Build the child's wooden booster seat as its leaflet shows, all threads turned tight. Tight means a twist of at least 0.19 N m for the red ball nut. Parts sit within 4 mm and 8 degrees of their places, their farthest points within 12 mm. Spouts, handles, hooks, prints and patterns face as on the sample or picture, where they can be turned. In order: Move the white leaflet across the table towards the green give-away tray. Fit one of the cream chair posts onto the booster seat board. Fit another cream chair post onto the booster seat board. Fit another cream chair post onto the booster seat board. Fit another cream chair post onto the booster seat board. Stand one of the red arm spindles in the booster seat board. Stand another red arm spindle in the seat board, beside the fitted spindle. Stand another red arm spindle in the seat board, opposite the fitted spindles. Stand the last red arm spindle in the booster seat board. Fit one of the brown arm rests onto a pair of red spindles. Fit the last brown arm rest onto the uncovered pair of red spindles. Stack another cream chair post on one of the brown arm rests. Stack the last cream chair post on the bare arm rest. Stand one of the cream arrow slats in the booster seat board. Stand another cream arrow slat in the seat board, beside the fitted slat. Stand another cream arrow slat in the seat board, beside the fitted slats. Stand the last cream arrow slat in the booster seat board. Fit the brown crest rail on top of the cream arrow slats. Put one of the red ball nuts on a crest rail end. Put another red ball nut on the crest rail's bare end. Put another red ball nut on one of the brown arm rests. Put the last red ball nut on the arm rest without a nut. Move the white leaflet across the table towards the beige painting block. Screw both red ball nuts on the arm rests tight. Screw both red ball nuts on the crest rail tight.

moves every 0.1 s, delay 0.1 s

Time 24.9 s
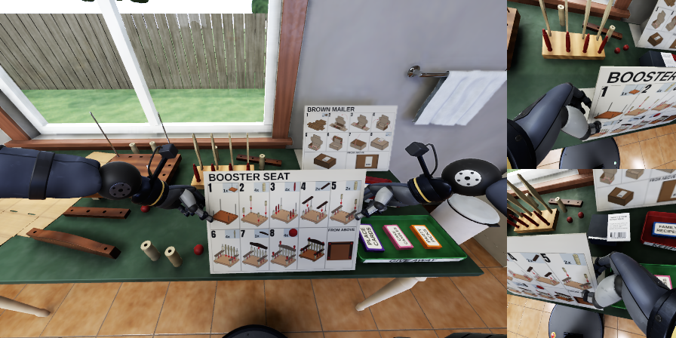C541 R571601320430565471510549587028t515525624i523568625m507568626r490541566l479539559e637558238 L471600320570565471509451413016t515475624i515431626m506457574r490460566l478461559e385515270 E493541

E581501
E605502
E612502
E601502
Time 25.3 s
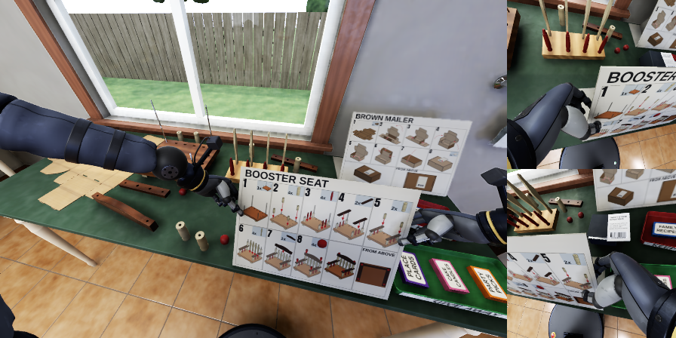C541 R597600290424565497539549578028t515525624i523568625m507568626r490541566l479539560e632558191 L503600324556565449479451415016t515475624i515431626m506457574r490460566l478461559e406514307 E512541

E573502
hold
hold
hold
